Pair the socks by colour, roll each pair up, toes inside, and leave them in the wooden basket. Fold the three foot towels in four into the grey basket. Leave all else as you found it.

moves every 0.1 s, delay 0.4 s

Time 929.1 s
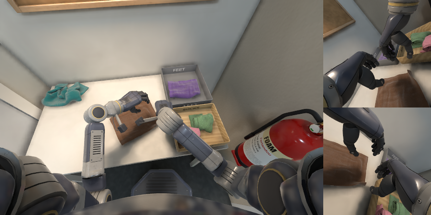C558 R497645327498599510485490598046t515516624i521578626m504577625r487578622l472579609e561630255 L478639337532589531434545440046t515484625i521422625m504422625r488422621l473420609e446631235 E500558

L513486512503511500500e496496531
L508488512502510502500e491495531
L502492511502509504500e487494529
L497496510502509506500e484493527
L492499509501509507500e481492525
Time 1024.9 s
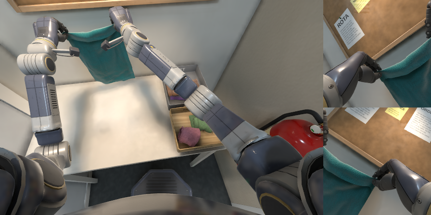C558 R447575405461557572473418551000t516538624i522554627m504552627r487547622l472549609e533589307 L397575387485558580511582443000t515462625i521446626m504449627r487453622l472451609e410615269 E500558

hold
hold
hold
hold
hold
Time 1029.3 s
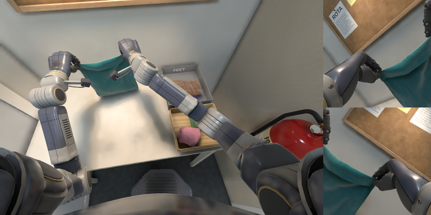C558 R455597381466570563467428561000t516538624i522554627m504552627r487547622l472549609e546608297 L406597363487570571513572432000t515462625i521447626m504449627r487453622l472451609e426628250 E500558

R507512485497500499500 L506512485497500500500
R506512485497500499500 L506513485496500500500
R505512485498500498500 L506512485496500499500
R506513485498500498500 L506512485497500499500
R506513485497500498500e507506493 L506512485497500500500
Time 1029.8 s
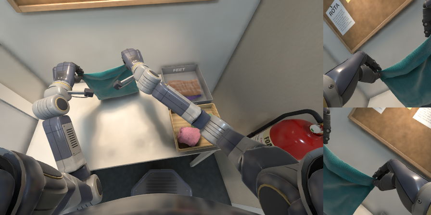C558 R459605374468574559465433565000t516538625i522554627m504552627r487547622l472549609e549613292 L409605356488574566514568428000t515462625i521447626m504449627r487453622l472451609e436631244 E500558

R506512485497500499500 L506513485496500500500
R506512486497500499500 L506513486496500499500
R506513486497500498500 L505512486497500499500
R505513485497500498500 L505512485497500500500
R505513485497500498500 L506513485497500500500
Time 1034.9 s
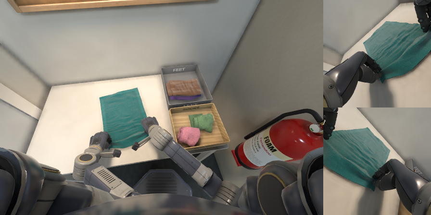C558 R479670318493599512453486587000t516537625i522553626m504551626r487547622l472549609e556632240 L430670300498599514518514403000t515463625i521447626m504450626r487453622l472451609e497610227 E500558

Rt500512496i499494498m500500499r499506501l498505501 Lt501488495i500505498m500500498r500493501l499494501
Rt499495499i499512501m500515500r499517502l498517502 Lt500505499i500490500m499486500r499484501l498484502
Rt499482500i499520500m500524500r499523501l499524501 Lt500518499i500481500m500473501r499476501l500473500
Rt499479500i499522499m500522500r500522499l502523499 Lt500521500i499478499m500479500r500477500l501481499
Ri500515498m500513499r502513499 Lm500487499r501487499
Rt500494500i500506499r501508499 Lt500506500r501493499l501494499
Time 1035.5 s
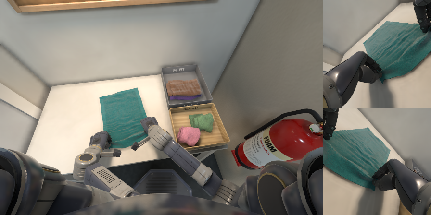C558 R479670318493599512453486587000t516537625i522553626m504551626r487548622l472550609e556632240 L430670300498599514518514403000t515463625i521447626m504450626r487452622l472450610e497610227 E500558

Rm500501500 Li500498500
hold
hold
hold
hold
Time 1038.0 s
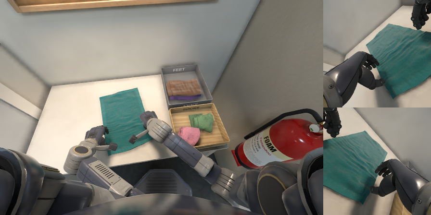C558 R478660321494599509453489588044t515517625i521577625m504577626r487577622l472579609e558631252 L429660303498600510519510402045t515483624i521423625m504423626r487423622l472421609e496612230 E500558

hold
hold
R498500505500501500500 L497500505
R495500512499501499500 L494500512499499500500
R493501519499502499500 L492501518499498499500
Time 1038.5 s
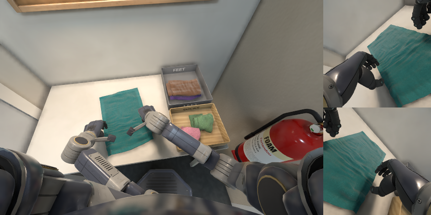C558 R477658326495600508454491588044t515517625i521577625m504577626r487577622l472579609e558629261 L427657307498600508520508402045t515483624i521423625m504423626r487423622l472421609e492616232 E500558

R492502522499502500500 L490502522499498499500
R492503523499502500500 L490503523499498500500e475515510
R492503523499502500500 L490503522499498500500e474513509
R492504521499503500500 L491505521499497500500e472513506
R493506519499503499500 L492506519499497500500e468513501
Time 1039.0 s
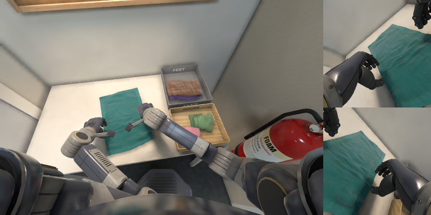C558 R475658331496600507455493589044t515517625i521577625m504577626r487577622l472579609e557627269 L425658312499600507521507403045t515483624i521423625m504423626r487423622l472421609e487620234 E500558

R494507516499502499500 L493507516499498500500e467511498
R495507514499502500500 L494508513499498500500e471508498
R497510511 L496510511500498500500
R498513508500501500500 L497513509
R498517506 L498516506
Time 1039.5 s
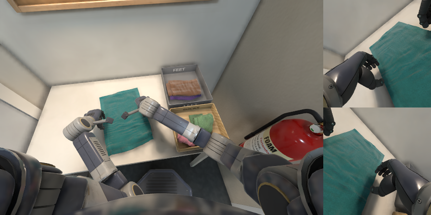C558 R471660342497600504459495591044t515517625i521577625m504577626r487577622l472579609e552622280 L420660323499600504526504403045t515483624i521423625m504423626r487423622l472421609e471628238 E500558

R498519505 L499518504500500500500
R499517503 L500517503
R500512501 L500513501
R501506499 L501507500
R502505498 L501503499
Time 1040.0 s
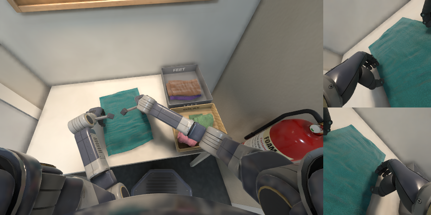C558 R468668349498600503462497592044t515517625i521577625m504577626r487577622l472579609e548619284 L417668331499600503528503404045t515483624i521423625m504423626r487423622l472421609e461630237 E500558

Rt501501500
hold
Rt501506500i500495500m500495500r500496500l500497500 Lt501495501i500504500m500505500r500505499l500504500
Rr500495500l500496500 Li500505500r500506499l500505500
Ri500495500m500495500r500495500l500496500 Lt500495500i500505500m500505500l500505500
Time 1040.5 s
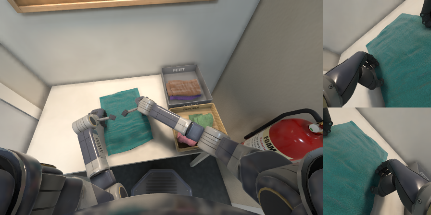C558 R468672351498600503462496592044t514517625i521577626m504577626r487577622l472579609e547619285 L416673332499600503528503404045t515483624i521423625m504423625r487423622l472421609e459631238 E500558

Ri500494500m500494500r500495500l500496500 Lt500494500i500505500m500505500r500505500l500505500
Rt500506500i500494500r500495500l500496500 L500504500t500493500i500505500m500505500l500505500
Rt500501500i500494500m500494500r500495500l500496500 Li500505500m500506500r500504500l500505500
Ri500494500m500494500r500495500l500496500 Lt501499499i500505500m500506500r500504500l500505500
Ri500494500m500494500r500495500l500495500 Li500505500m500506500r500504500l500505500
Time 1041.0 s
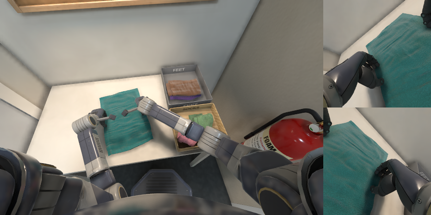C558 R468672351498600503462497592038t515518625i521572626m504572625r487573622l472575609e547619286 L416672332499600503528503404039t515482625i521428625m504428625r487428621l472426609e458631238 E500558

Ri500494500m500494500r500495500l500495500 Li500505500m500506500r500504500l500505500
Ri500493500m500494500r500495500l500494500 Li500506500m500506500r500504500l500505500
Ri500493500m500494500r500495500l500494500 Li500506500m500506500r500504500l500505500
Ri500493500m500494500r500495500l500494500 Li500506500m500506500r500504500l500505500
Ri500493499m500494500r500495500l500494500 Li500506500m500506500r500504500l500505500
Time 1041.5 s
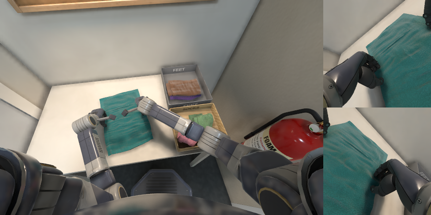C558 R468672351498600503462497592030t514518625i521563626m504563626r487565622l472569609e547619285 L416673332499600503528503404030t515481624i521435626m504436626r487435621l472434609e459631238 E500558

Ri500492499m500494500r500495500l500494500 Li500507500m500506500r500504500l500505500
Ri500494499m500494500r500494500l500494500 Li500507499m500506499r500505500l500505500
Rt501506500i500497499m500497500r500494500l500493500 Li500508499m500506500r500505500l501506500
Rt501513499i499497499m500498499r500493500l500494500 Lt500495500i500503499m501500500r500507500l501506500
Rt502520497i499494498m500497498 Lt501488499i500505499m501500500r500508500
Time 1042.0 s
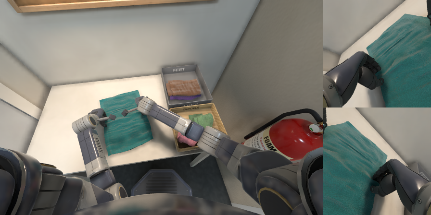C558 R468672351498600503462497592020t514518625i521553626m504554626r487557622l472559610e547619285 L416673332499600503528503404022t515481624i521443626m504445626r487441621l472442609e459631238 E500558

Rt502524494i499491496m501495497 Lt501481497i499507497m500502499
Rt502520495i499491496m501495498 Lt502478495i499509496m500505498
Rm501494498 Lt502481495
Lt502484496i499509496m500505498
Rt501518495 Li499510496
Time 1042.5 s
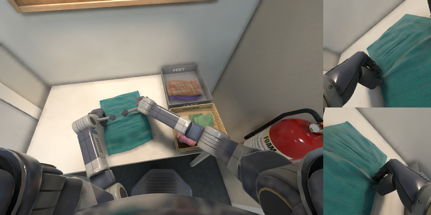C558 R468672351498600503462497592009t515523625i521547625m504548625r487548622l472550610e547619285 L416673332499600503528503404014t515481624i521452625m504451625r487449622l473450609e459631238 E500558

hold
Lt502484496m501505499
Lt502483496
hold
hold
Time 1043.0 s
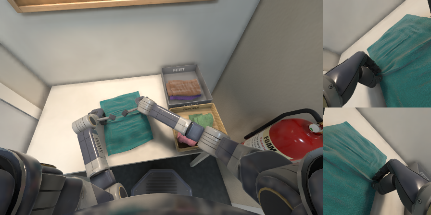C558 R468672351498600503462496592003t515528624i521546624m505547625r487547622l472549610e547619285 L416672332499600503528503404003t514471623i519453625m503454624r487453621l473451609e459631238 E500558

Lt502482495
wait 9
R501500499t501518495 L501500499
R501495499 L501494499
R501487499501500500500 L501487499501500500500
R501480499502500501500 L501480499502500500500
R501476498502500501500 L501477498502500500500
R501475498502500501500e504497504 L501475498502500501500
R501475499503500501500 L501475499503500501500
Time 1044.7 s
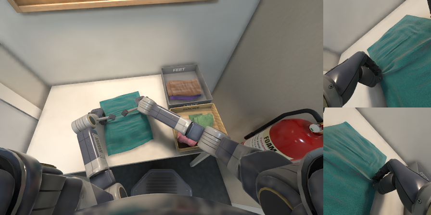C558 R468671351498600503462497592002t516529624i521546624m505548626r487547622l472549610e547619285 L417671332499600502528503404002t514471624i519453624m504454625r487453621l473451609e459631237 E500558

R501476500503500501500t501517495 L501476499504499501500
R501476500504499501500 L501476499504499501500
R502475501505499502500 L502475500504499501500
R502475502505499502500 L502475501505499502500
R502475504505499502500 L502475501505499502500
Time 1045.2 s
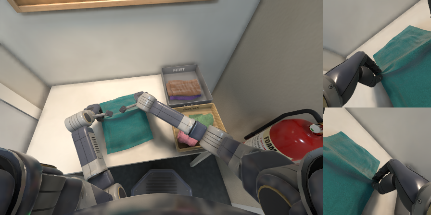C558 R468659351496600507462492592002t516530624i521546624m505548626r487547622l472549610e549618285 L417659332498600507528507404002t514471624i519453625m504454625r487453621l473451609e458631237 E500558

R502475505505499502500 L502476502505499501500
R502476505504499502500 L502476503505500502500m501504497
R501477506504499502500e504496506 L503477503505500502500
R502478506505499502500e504496506 L503478503505499501500
R502479506505499502500e504496505 L503479503505498501500
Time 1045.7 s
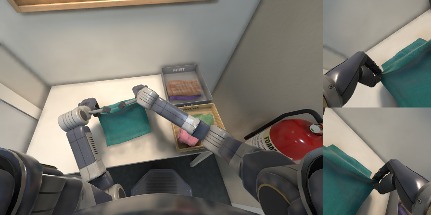C558 R468646352493599515461483590002t516530624i521547624m505548626r487547622l472549610e551618286 L417646333495599515530516406002t514471624i519453625m504454625r487453621l473451609e457631237 E500558

R502480508504498502500 L503479504505498502500
R502480510504498503500 L503480506505499502500
R501481511504498503500 L503481508505499502500e470500503
R501481513504498502500 L502482509504498501500e462499505
R502482515504498502500 L501483510504498501500e462496508
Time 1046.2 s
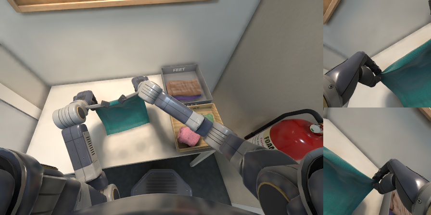C558 R469633356489597524460474588002t516530624i521547624m505548626r487547622l472549610e553616288 L418633335492597524531525409002t514470624i519452625m504453625r487453621l473451609e452631237 E500558

R501482516505498502500 L503482513505498502500e465495512
R502483517504498502500 L503483513504498502500e469494514
R502484517504498502500 L503484513504499501500
R502486516504498502500 L503486512504499501500
R501489513503498502500 L503489510503499501500
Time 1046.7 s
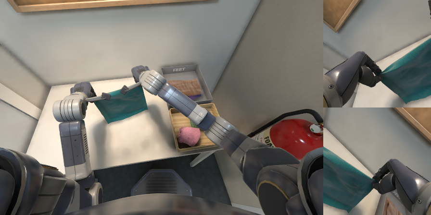C558 R469623364484594530458466584002t516530624i521547625m505548626r487547622l472549610e554613292 L419623341488594532533534412002t514470624i519452625m504453625r487453621l473451609e436631239 E500558

R502492509502499501500 L502492507503499501500
R501495504 L501495503
hold
R501499499
hold
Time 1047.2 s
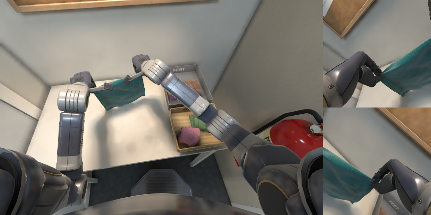C558 R469615373479591536456459580002t516531624i521547625m505548626r487547622l472549610e554609296 L420615348485591538535540415002t514470624i519452625m504453626r487453621l473451609e423628247 E500558

hold
hold
hold
R501500498 L501499498
hold
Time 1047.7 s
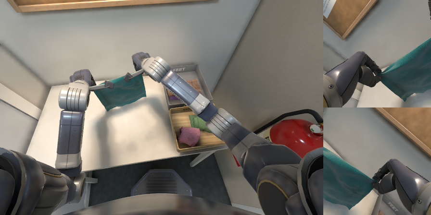C558 R469614375479591536456458579002t516531624i521547625m505548626r487547622l472549610e554608297 L420614349484591539535542416002t514470624i519452625m504453626r487453621l473451609e422627247 E500558

hold
hold
hold
hold
hold
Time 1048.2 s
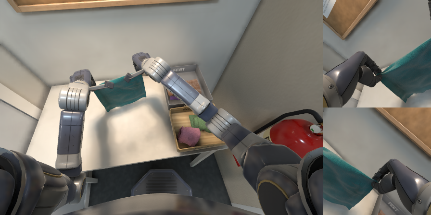C558 R469614375479591536456458579002t516531624i521547625m505548626r487547622l472549610e554608297 L420614349484591539535542416002t514470624i519452625m504453626r487453621l473451609e422627247 E500558

hold
hold
hold
hold
hold
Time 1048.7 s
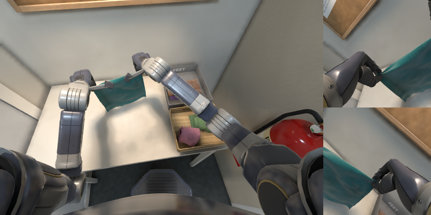C558 R469614375479591536456458579002t516531624i521547625m505548626r487547622l472549610e554608297 L420614349484591539535542416002t514470624i519452625m504453626r487453621l473451609e422627247 E500558

hold
hold
hold
hold
Le511503503
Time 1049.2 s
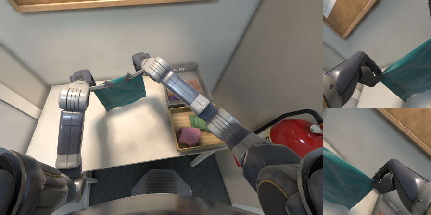C558 R469614375479591536456458579002t516531624i521547625m505548626r487547622l472549610e554608297 L420614349484591539535542416002t514470624i519452625m504453626r487453621l473451609e422627247 E500558

Le521506504
R502499499 Le522505503
Le520504503
Le517503503
Le515502503
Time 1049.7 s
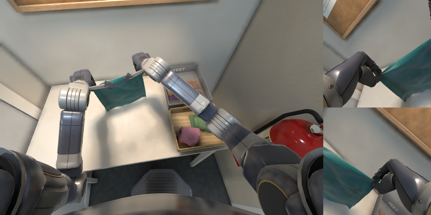C558 R469614375479591536456458579002t516531624i521547625m505548626r487547622l472549610e554608297 L420614349484591539535542416002t514470624i519452625m504453626r487453621l473451609e424628248 E500558

Le514502503
Le512501503
Le511501503
Le511500503
Le510500503
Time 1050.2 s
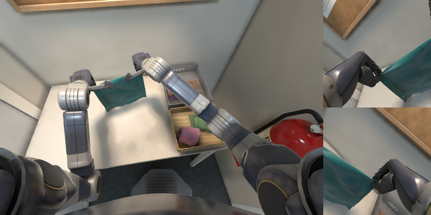C558 R470614375479591536456458579002t516531624i521547625m505548626r487547622l472549610e554608297 L420614349484591539535542416002t514470624i519452625m504453626r487453621l473451609e435630249 E500558

Le509500503
Le509500503
Le509500503
Le509499503
hold
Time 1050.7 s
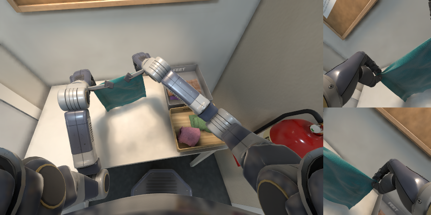C558 R470614375479591536456458579002t516531624i521547625m505548626r487547622l472549610e554608297 L420614349484591539535542416002t514470624i519452625m504453626r487453621l473451609e441631250 E500558

R500499501 L500499500e507499504
R496500506501500501500 L496499506501500501500e506499508
R493500512502499501500 L494500512
R491501518502499501500 L491501516502501501500
R490502519503499502500 L490502518503501501500
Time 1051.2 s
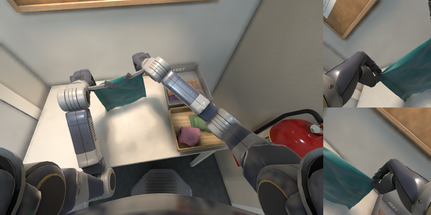C558 R470614375479591536456458579002t516531624i521547625m505548626r487547622l472549610e554608297 L421614349484591539535542416002t514470624i519452625m504453626r487453621l473451609e446631250 E500558

R491504516504499502500 L491504515504501501500
R494505512504500502500 L494505511504502502500
R497507506503500502500 L497508505503502502500
R500510501 L499510500502501501500
R503514496500500500500 L503514495
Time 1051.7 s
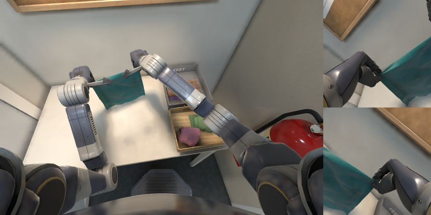C558 R466615381478590538456456578002t516531624i521547625m505548626r487547622l472549610e551605300 L417614355484590541533544417002t514470624i519452625m504453626r487453621l473451609e447630255 E500558

R505516491499500499500 L505516491499500499500
R508514486499500499500 L508514487498500499500
R510511483498500499500e511508492 L509510484
R510508482498500499500e511508492 L510508482498500499500
R510507482498500499500 L511508481
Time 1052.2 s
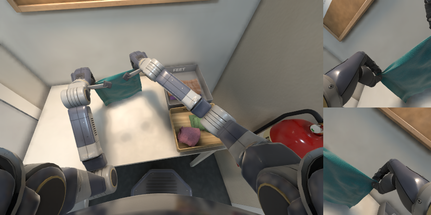C558 R463620386475587542456451576001t516531624i521547625m505548626r487547622l472549610e550607298 L415620359483587545531549418002t514470624i519452625m504453626r487453621l473451609e447631251 E500558

R510509482 L510508481498500500500
R509509482 L509509482
R509510482 L509510483
R509510483499500499500 L510510483499500499500
R509510484 L509510483
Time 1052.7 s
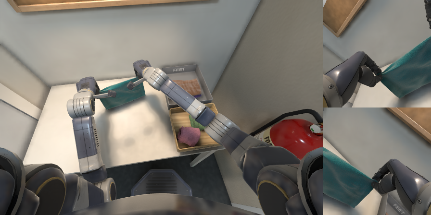C558 R468627377477589539455455577001t516531624i521547625m505548626r487547622l472549610e554612293 L420627351484589542532545417002t514470624i519452625m504453626r487453621l473451609e448632241 E500558

R509511484499499500500 L508510484
R509512484499499500500 L509511484499500500500
R508512484499500499500 L509512484
R508512484 L508512485499500500500
R508512485499500499500 L508513485
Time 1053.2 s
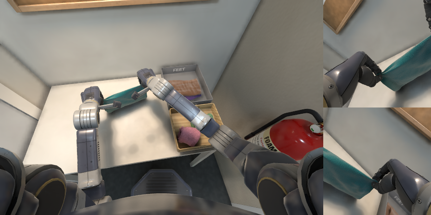C558 R472632369478590538455456578001t516531624i521547625m505548626r487547622l472549610e558619284 L424632343485590541532543416002t514470624i519452625m504453626r487453621l473451609e448630228 E500558

R508513485 L508513485499500499500
R508513485499500500500 L508513485
R508513485499500500500 L508513485499500500500
R508514485499500499500 L508514485
R507514485499500499500 L508514485499500499500
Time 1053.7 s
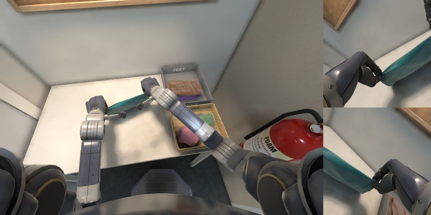C558 R477640360479591536454458578001t516531624i521547625m505548626r487547622l472549610e561624274 L429639334485591539532542415002t514470624i519452625m504453626r487453621l473451609e448627217 E500558

R508513485499500499500 L508513485498500499500
R508513485498500499500 L508513485
R507513485498500499500 L508513485498500499500
R507513485498500499500 L508513485498500499500
R508513486498500499500 L508513486498500499500
